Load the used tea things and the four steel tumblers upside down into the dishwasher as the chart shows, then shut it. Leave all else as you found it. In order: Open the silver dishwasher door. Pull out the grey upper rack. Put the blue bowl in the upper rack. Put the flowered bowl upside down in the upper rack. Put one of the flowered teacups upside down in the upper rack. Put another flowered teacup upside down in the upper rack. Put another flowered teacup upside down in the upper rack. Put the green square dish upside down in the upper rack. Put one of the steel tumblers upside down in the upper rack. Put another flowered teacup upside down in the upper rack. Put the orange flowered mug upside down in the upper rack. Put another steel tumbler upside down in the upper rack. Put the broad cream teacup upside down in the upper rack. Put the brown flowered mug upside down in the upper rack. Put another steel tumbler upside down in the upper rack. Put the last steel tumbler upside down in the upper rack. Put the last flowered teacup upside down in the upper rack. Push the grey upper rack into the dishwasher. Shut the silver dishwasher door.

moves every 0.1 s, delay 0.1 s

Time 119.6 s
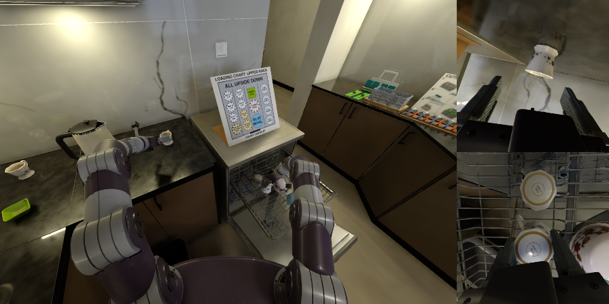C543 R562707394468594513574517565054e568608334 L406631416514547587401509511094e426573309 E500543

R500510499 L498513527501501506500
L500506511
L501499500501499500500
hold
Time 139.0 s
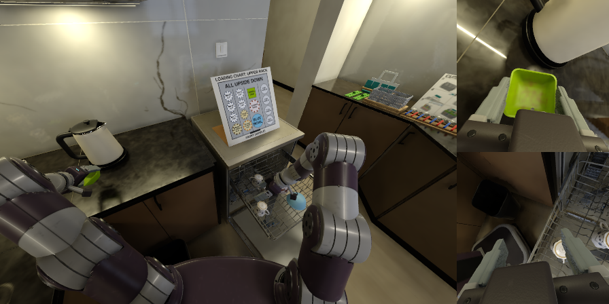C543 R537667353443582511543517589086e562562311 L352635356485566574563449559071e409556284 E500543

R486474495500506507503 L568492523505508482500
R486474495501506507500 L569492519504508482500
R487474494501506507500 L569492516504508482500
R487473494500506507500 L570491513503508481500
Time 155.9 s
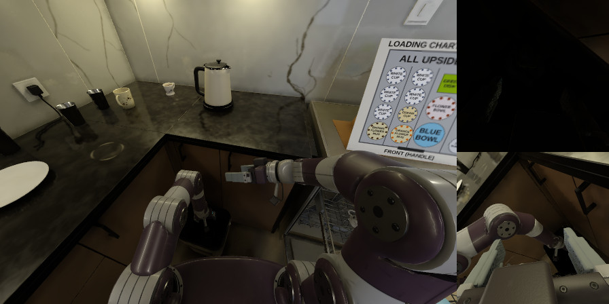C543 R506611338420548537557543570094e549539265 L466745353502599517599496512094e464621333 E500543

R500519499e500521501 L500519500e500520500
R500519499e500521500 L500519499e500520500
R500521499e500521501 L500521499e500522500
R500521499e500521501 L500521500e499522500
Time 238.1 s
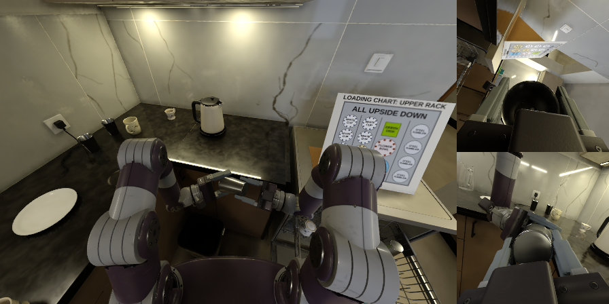C543 R509623331405494532531452582057e561560299 L505629343593491535481405526086e451567313 E500543

hold
R509501499500501500500 L492500496
R529504500500503499500 L477501490
R545511502497506497500 L463502487501499501500
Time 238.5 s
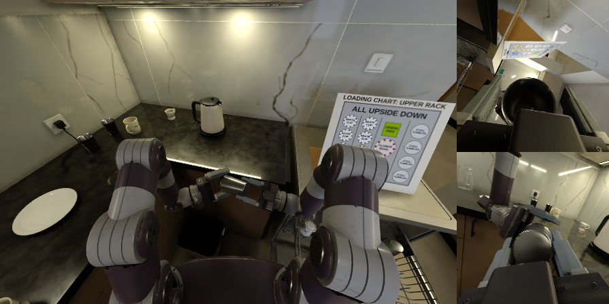C543 R512624331406494533531452582057e562560299 L503629342593491535481405526094e450567313 E500543

R554522507493511494500 L454502487502498503500
R556529507489515493500 L451501491504496507500
R557532501486517493500 L450499499506493512500
R558532493485517494500 L449497504507490517500
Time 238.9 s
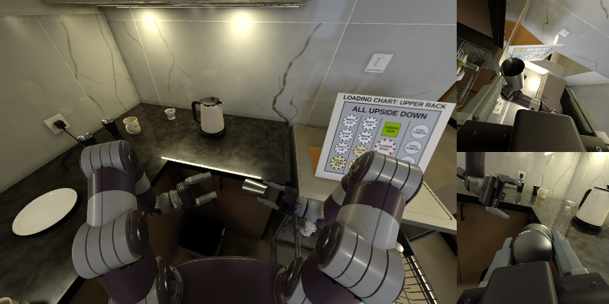C543 R535634333413506548542458581057e576563295 L484630338592497540487403522094e435565308 E500543

R558532486484516495500 L449496504506488519500
R558530482483516496500 L448496502505488520500
R556529479483516497500 L447496500504488520500
R556528477484516498500 L445496498503488520500
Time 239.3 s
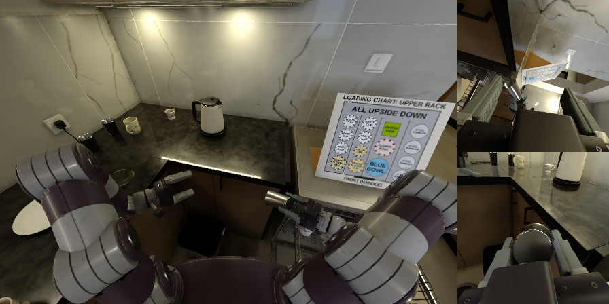C543 R560647328427524564559473577057e590566285 L461629340582516555511401513094e427556293 E500543

R554527476484515499500 L446497494501489520500
R554526475484515499500 L446497491500489519500
R555526474484516499500 L445497487499489519500
R556525473484517499500 L446497484498489518500
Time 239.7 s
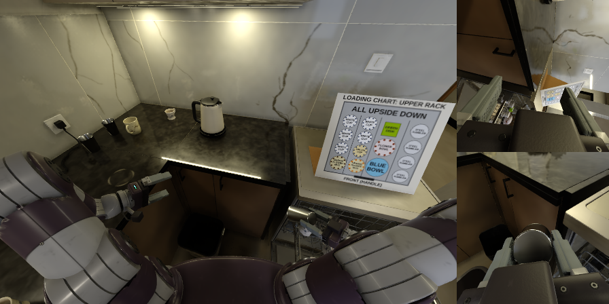C543 R583658318443540571574489566057e600568273 L439627337565535567535407515094e427548279 E500543

R557525472484518500500 L447497481497489518500
R558524472484518501500 L449497478496489517500
R559523472484519501500 L450497474494490517500
R559523473484520501500 L452498471493490516500
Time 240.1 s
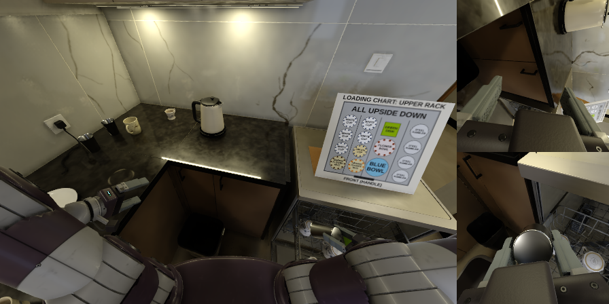C543 R607668306460556573589502546057e606571262 L417626328543552574553419526094e431544269 E500543

R560522474484520501500 L453498469493490515500
R561522475484522501500 L455497467493491515500
R562521475485523501500 L456497464492491514500
R563520477485525500500 L459497461491491513500
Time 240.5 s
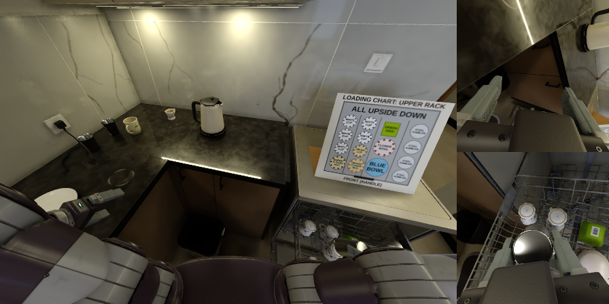C543 R632678295480570568598512516057e611576257 L398625315521565573565435540094e435541263 E500543

R564519480485526500500 L461498458491491513500
R561517483487527500500 L464498457491491513500
R557515486488526500500 L467497455490491512500
R553513489489526500500 L469497453489491511500
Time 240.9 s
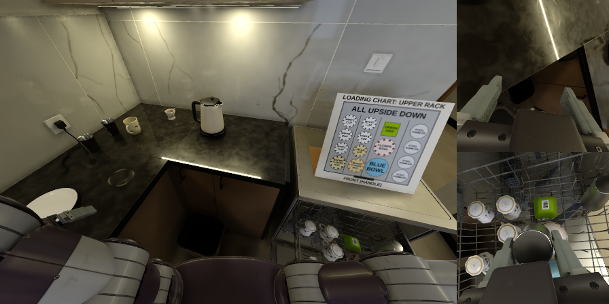C543 R658686287502582557597513478057e616581255 L383624297499575566568453555094e438540259 E500543

R549512492490525499500 L471497451489491510500
R545510495492525499500 L473497450488491510500
R542509496493524498500 L476497448488491509500
R540508497493524498500 L480497447488491508500
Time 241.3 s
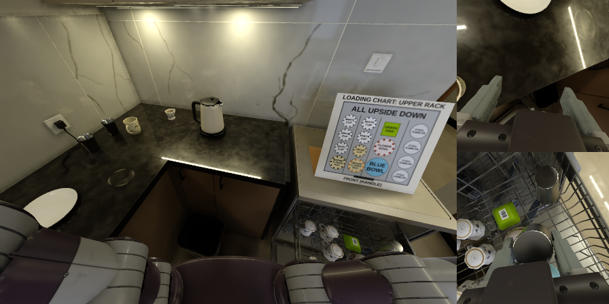C543 R678691284519589542583509444057e620588258 L372622276480583552566472570094e440539256 E500543

R537508497494524498500 L483497446488491508500
R531512498495521497500 L485498446487492507500
R523522499496516497500 L487500446487492506500
R515529500498511498500 L486508456489493505500
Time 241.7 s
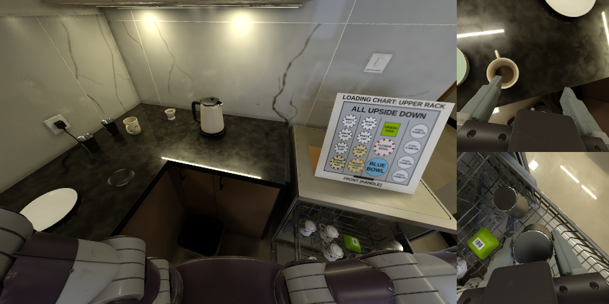C543 R691695283531591529564503423057e623594263 L366621257467587538560488579094e442539254 E500543

R507532501 L485521478493495503500
R501525501 L486526495496498502500
R499512501 L492517501
hold
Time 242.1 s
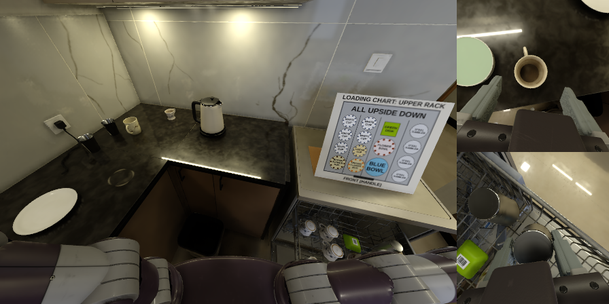C543 R695708283535591524556501417057e626606265 L360629245461588527555499583094e437540252 E500543

hold
hold
R499499500 L498500500
hold
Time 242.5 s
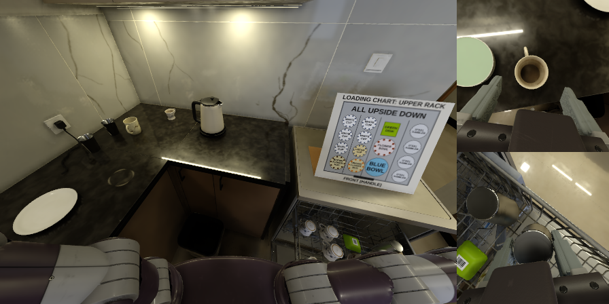C543 R695708283535591524556500417057e626607265 L360629245460588526555500584094e436541251 E500543

R500501500
R501503500
R501504500
R501504500
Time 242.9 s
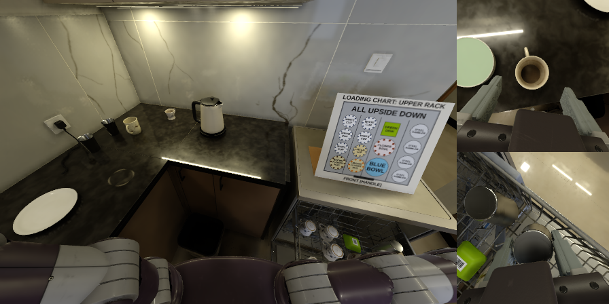C543 R695709283535591524556500417057e626608264 L360629245460588526555500584094e436541251 E500543

R500505500
R500505501
R499504501
R499504500
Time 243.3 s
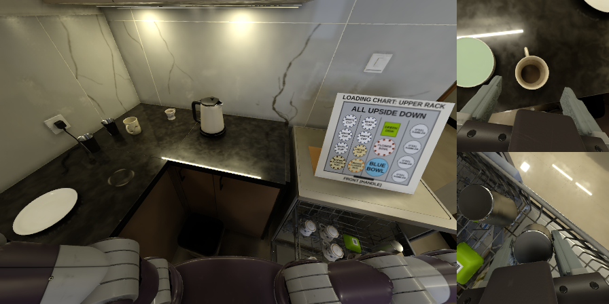C543 R696712283535591524556500417057e627611264 L360629245460588526555500584094e436541251 E500543

R499504500
R500505500
R499499500
hold
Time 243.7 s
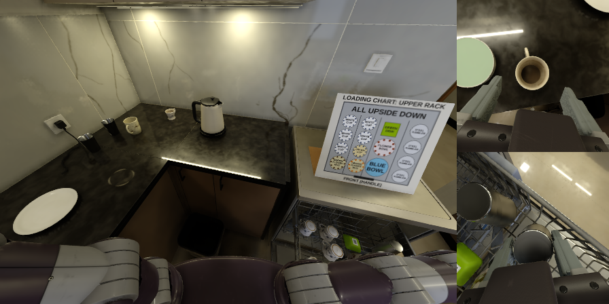C543 R696713283535590524556500417057e627612265 L360629245461588526555500584094e437541251 E500543

hold
hold
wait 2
R500499501500500500512
hold
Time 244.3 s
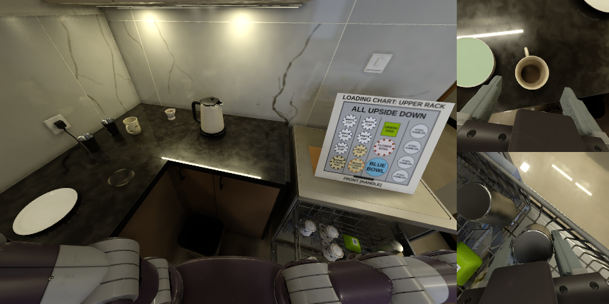C543 R696713283535590524556500417057e627612264 L360629245460588526555500584094e436541251 E500543

hold
hold
R498497500 L496504502
R496491498 L488514506
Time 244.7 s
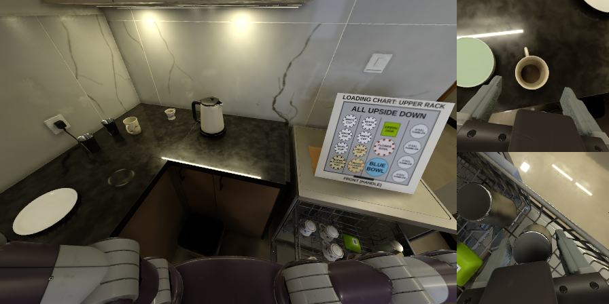C543 R696713283535590524556500417069e627612265 L360629245460588526555500584094e436541251 E500543

R494484496 L481524510
R492476495 L481529510
R491472495 L484528509499499500500
R491471495 L489523507
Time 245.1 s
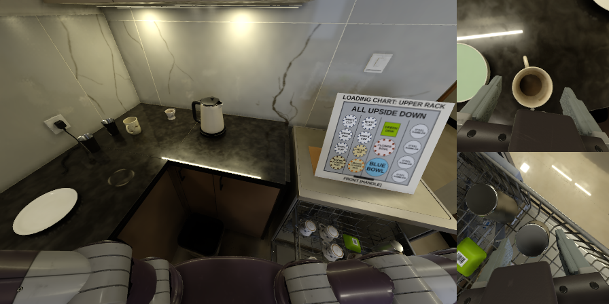C543 R694705281536590524556500417069e626605264 L354639249461588526555500584094e428544250 E500543

R492475496 L493516505500500500460
R495485498 L496508503500500500460
L498502501500500501460
L500500501500500501490
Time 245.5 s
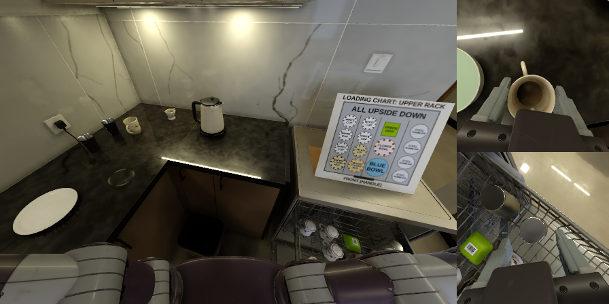C543 R691697280535590524556500417069e624595262 L351644250461589525555500584067e422547249 E500543

R500499501 L500500501500500500490
L499501501500500500490
hold
L499500500
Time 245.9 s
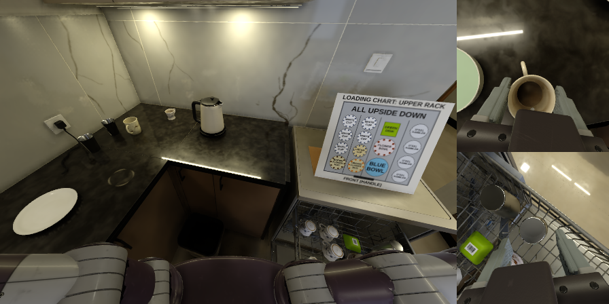C543 R691698280535590524556500417069e623595262 L351644250461588526555500584067e422547249 E500543

hold
hold
R499499500
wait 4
L499501501
R500499502 L498501502
hold
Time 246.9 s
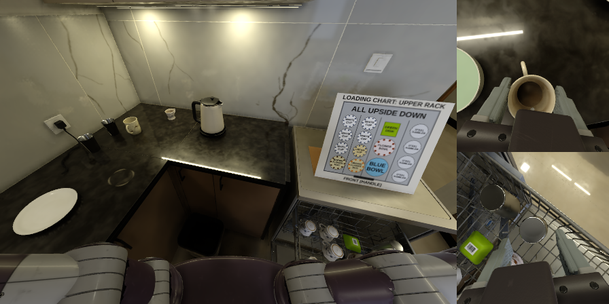C543 R691698280535590524556500417069e623595262 L351644250460588526555500584067e422547249 E500543

hold
hold
R488484507502499503500 L508488496
R476470515504498506500 L516475496501501500500
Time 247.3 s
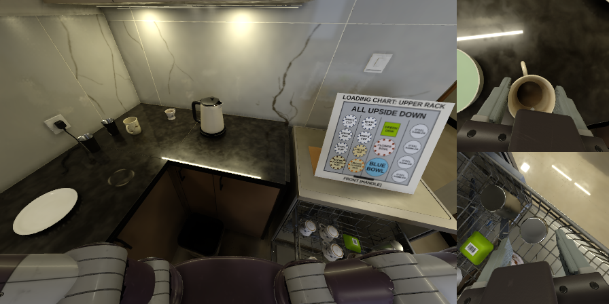C543 R691698280535590524556500417069e623595263 L351644251461588526555500584067e422547249 E500543

R462467524506497509500 L516472517504506500500
R450473530507496513503 L512479544508511500500
R444475531508496515500 L508488561510514501500
R443475531508495515500 L508493568512516501500
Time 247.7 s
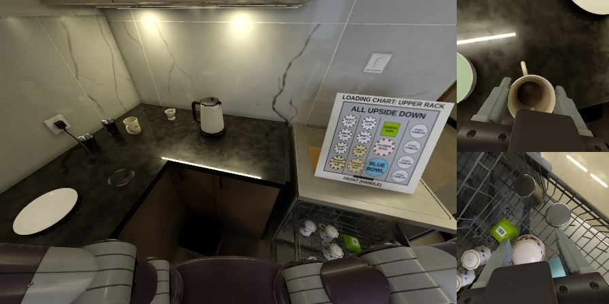C543 R676686289523592532559513420072e618581265 L357635258462586533561496579067e430542252 E500543

R442476529508495515500 L512495569512516500500
R441477529507495516504 L517495568512516499500
R440478528507495517500 L523495567513516499500
R441478528506495516503 L527495565513516498500
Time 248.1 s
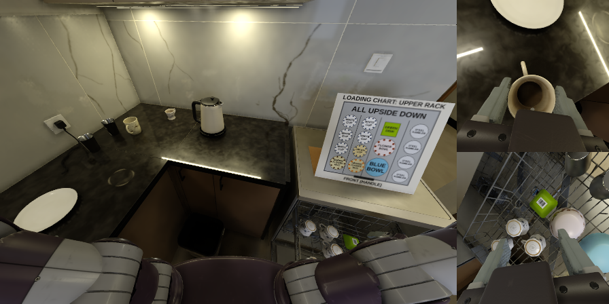C543 R656677299505591542559531425076e610570268 L361633282470581551575487565067e431543257 E500543

R441478527506495517500 L532494563513517497500
R440479526506495517500 L536494560512517497500
R442480524505495516500 L540495556512516496500
R443480524505495516504 L545494554512517495500
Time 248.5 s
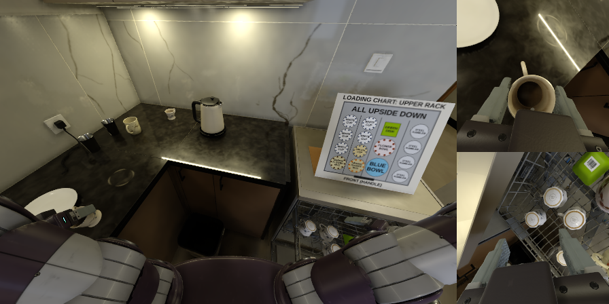C543 R628668312479585549553552433079e603562272 L375631312489570571588474540067e430543262 E500543

R444481523504495517500 L550494550512517494500
R444481522504495518500 L554494546512517494500
R442480521504495518500 L557493541512518493500
R440479521503495519500 L560493536512518492500
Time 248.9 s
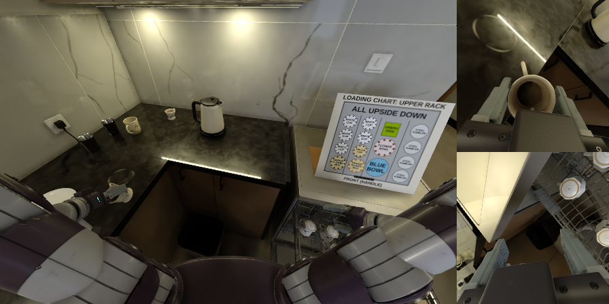C543 R605660321458575551544566439083e596558277 L395630333511558581592463514067e430545268 E500543

R438478521503494520500 L563493531511518491500
R438477519502494521503 L565494527510518491500
R438477517501494521500 L566493521510519490500
R438476514501494522500 L568493515510519489500
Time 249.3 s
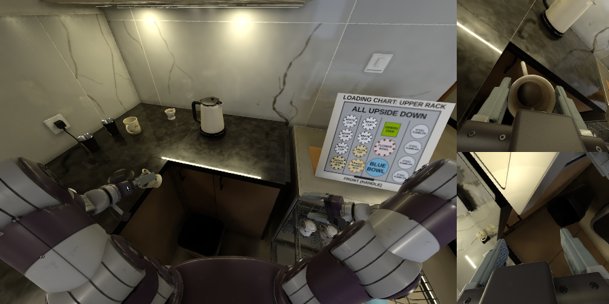C543 R580651330436559549529578444086e590556284 L421627347538543582587452485067e431547275 E500543

R438474511500494524500 L569492508509519488500
R438473508499494525500 L570492503508519488500
R438471503497493526500 L571492497508520487500
R441469499496493527500 L569493490507520486500
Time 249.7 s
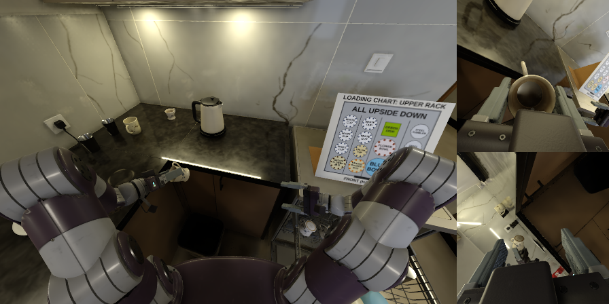C543 R553641335417536542508583445086e584557293 L451625352564525572570443457067e433550284 E500543

R443467494494493528500 L568492483506520486500
R447469491494493526500 L565492479504520486500
R450478496496495518500 L559492474503520486500e517515522
R455488503498498509500e483504511 L549493474503518487500e517515518
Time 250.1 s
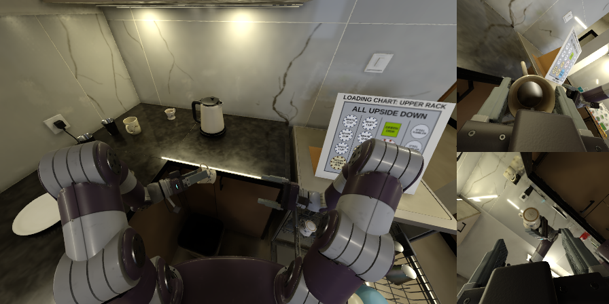C543 R529629334405505531484576438086e576559301 L479622347585506552544436436067e438555294 E500543

R471495504499499504500e482501512 L530495482502511491500
L511497492501505496500
R499499499
hold
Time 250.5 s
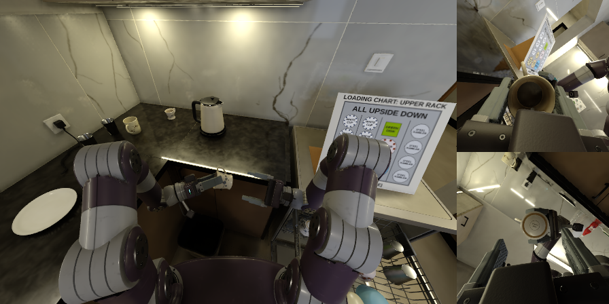C543 R517626335404498529479573435086e568560306 L493620340592494537524434429067e443559299 E500543

hold
hold
L501499498
R500499498 L501498498
hold
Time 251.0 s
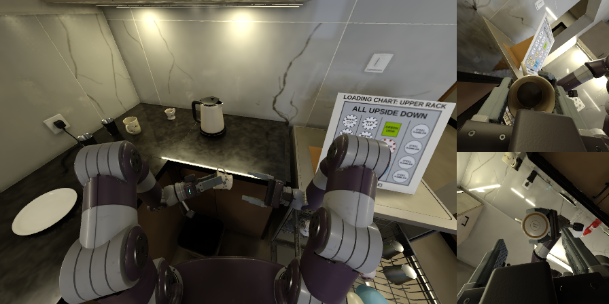C543 R517626335404498529479573435086e568560306 L493620340593494537524434429067e443559299 E500543

hold
hold
R486502503 L500499499
R472503507500499499500
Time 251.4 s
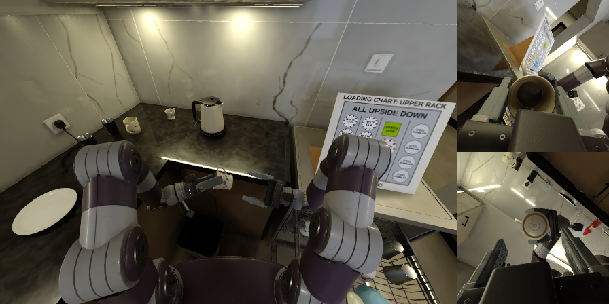C543 R516626335404498529479573436086e568560306 L493620340593494537524434429067e443559299 E500543

R466502508
R470500507
R476499505
R483499504501500500500
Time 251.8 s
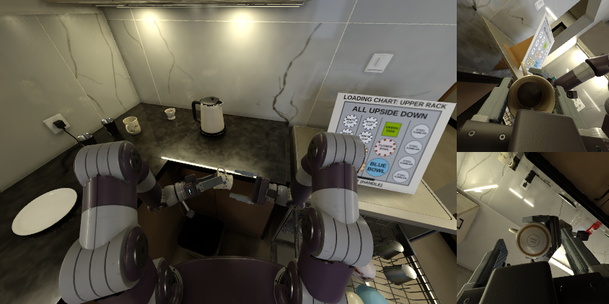C543 R503626338404498528480573435086e559560310 L493620340593494537524434429067e443559299 E500543

R490499502
hold
hold
R500500499500500500460
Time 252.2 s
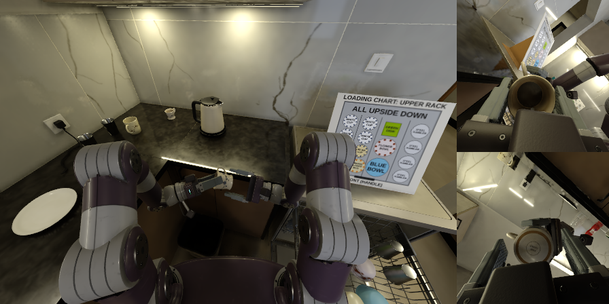C543 R500626339404498528480574436086e555560311 L493620340593494537524434429067e443559299 E500543

R500500499500500500460
R500499499500500500460
R500499498500500500460
R500499498500500500490
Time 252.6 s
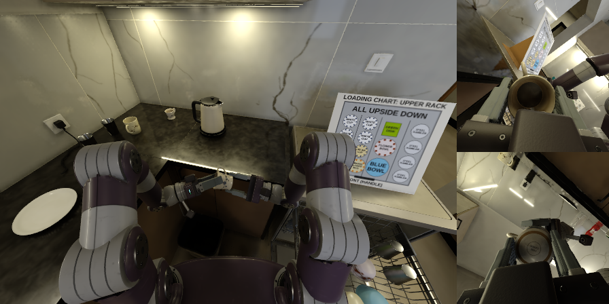C543 R500626339404498528480574436054e555561311 L493620340593493537524434429067e443559299 E500543

R500499499500500500490
R500499499500500500490
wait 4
L500499499500500500527
hold
